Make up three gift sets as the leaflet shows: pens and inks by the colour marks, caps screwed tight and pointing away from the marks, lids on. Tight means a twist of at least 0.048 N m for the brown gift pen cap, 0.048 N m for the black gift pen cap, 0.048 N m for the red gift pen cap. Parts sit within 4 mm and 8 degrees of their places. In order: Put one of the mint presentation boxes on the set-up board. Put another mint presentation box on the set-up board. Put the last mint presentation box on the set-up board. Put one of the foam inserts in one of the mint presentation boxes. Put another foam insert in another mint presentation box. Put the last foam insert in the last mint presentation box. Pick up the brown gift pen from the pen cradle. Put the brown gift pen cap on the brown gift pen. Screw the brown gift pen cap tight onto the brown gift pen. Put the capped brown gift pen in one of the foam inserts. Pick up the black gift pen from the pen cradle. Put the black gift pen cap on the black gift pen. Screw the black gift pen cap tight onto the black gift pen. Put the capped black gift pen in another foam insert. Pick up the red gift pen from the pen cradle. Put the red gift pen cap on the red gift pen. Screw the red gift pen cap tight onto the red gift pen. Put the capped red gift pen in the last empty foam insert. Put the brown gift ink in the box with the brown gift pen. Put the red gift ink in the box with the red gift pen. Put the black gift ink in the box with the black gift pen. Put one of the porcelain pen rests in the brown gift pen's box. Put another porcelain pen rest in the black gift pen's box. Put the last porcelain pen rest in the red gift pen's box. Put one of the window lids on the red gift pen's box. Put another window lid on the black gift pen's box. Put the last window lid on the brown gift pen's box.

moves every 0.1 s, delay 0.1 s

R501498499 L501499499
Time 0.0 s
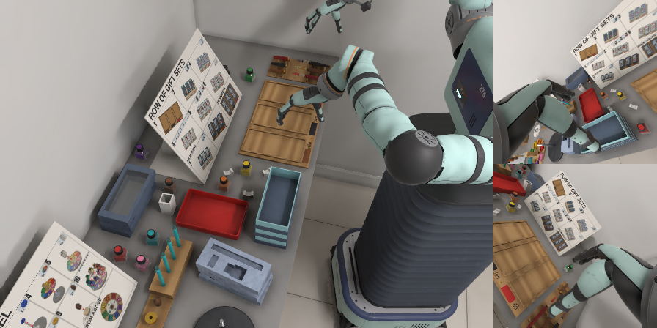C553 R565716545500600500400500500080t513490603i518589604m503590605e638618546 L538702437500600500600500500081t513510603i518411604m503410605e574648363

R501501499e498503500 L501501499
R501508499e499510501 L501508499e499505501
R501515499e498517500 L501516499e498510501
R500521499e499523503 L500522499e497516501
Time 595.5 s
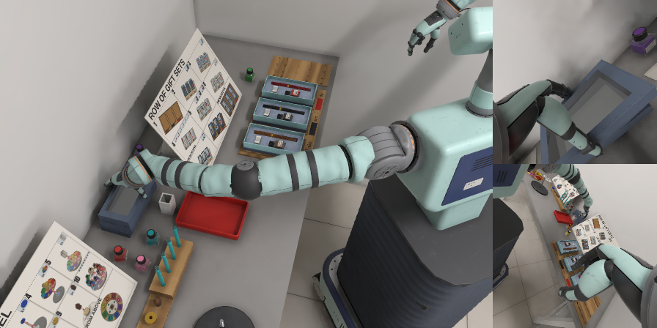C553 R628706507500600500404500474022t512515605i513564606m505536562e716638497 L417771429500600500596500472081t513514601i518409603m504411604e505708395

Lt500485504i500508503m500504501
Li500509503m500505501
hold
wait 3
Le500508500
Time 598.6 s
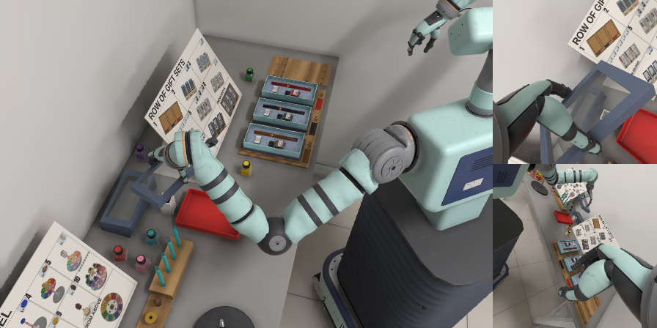C553 R628706507500600500404500473022t512515605i513564606m505536562e716638497 L460731418498600500579501439081t513512603i517408603m503410605e523734370

L556484500500512498500e516495474
L556488505500511498500e515493476
L556491512500511497500e512492480
L554494518500512497500
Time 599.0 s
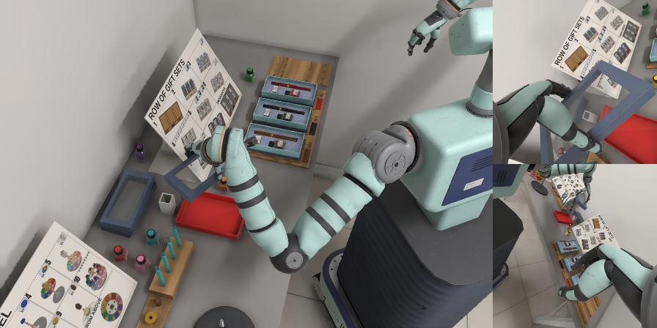C553 R628706507500600500404500473022t512515605i513564606m505536562e716638497 L484725420498600500568501427081t513512603i517408603m503410605e530732360

L550496526501512498500
L545497534501512498500e493491502
L540499541500512498500e484490511
L536501545500511498500t499488503i500509503e479487517
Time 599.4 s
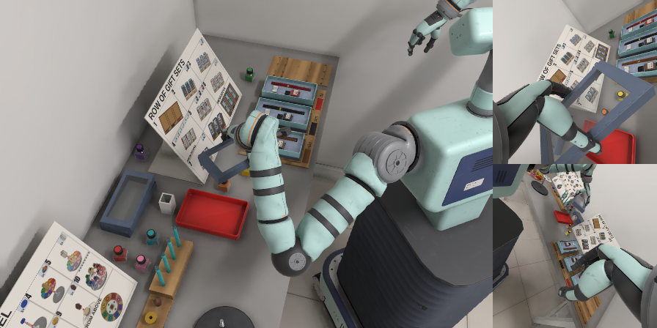C553 R628706507500600500404500474022t512515605i513564606m505536562e716638497 L501725432499600500556501417081t513512603i517408603m503410605e529729358

L532502548501511498500e476486523
L529502551501511499500e473485529
L526503552501511499500e472484536
L524505553501511499500e474483539
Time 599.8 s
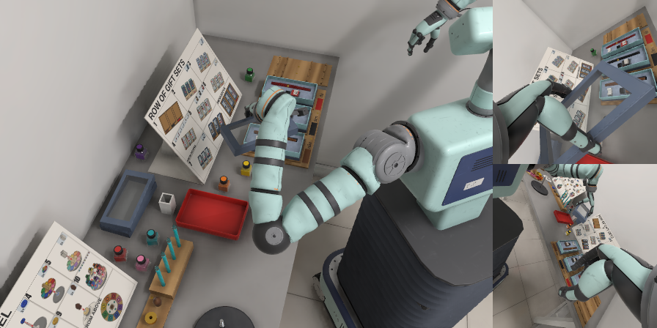C553 R628706507500600500404500474022t512515605i513564606m505536562e716638497 L514726453499600499543500410081t512512602i518408603m503410605e519722368

L522506553501511499500e477482541
L521507553501511499500e480482543
L519509553502511499500e484486546
L518510553502511500500e488495550
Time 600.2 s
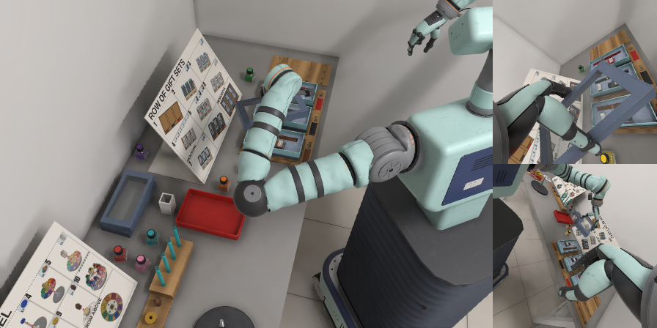C553 R628706507500600500404500474022t512515605i513564606m505536562e716638497 L524730480500600499526499403081t512512602i518408603m503410605e506711392

L518511553502510499500e493510555
L517513553502510499500e500524558
L517515553501511500500e506530557
L517517552501511500500e512530554
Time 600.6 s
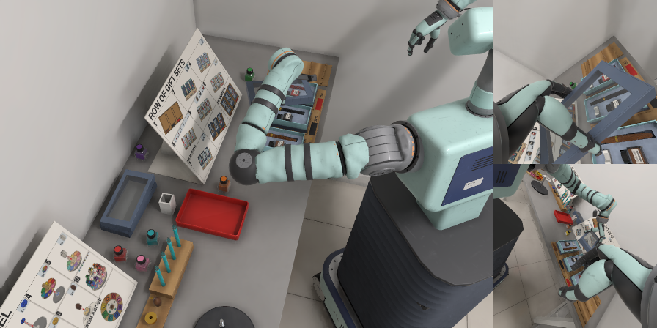C553 R628706507500600500404500474022t512515605i513564606m505536562e716638497 L530737503500600499510499401081t512512602i518408603m503410605e506718416

L517520551502511499500
L516522550502511500500
L515523547501511500500
L514525543501510500500
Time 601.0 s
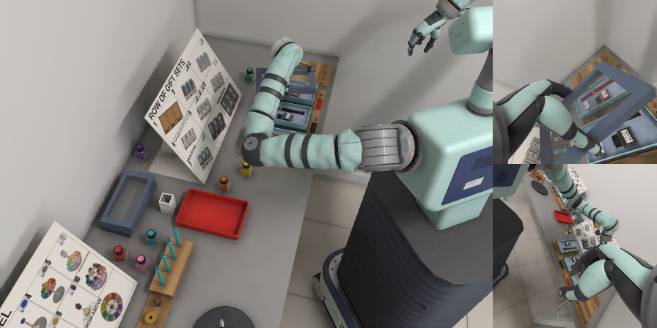C553 R628706507500600500404500474022t512515605i513564606m505536562e716638497 L536745523500600499496499400081t512512602i518408603m503410605e512726432

L512527536501509501500
L510528530501509501500
L508527526501508500500
L507527523501507500500
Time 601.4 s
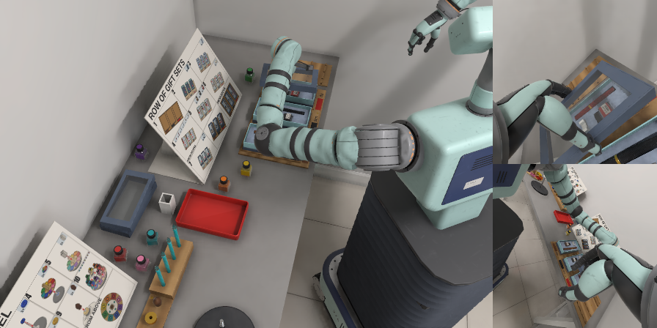C553 R628706507500600500404500474022t512515605i513564606m505536562e716638497 L541759540500600499480499402081t512512602i518408603m503410605e523734448

L506522518501506500500
L505514512501504500500
L503508506501502500500
Lt501487503m500505501
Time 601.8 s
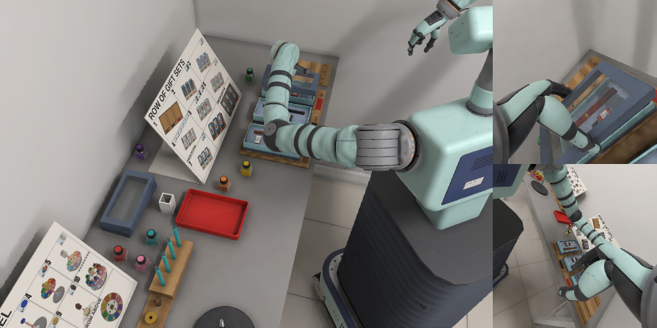C553 R628706507500600500404500474022t512515605i513564606m505536562e716638497 L543766546500600500474500403081t512512602i518408603m503410605e527736452

hold
hold
hold
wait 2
L500498498
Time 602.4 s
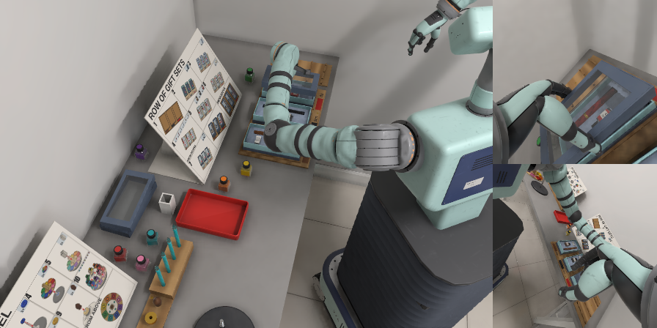C553 R628706507500600500404500474022t512515605i513564606m505536562e716638497 L543767546500600500474500403081t513512602i518408603m503410605e527736452

hold
hold
hold
L500500498502500500500
L501503497504501500500
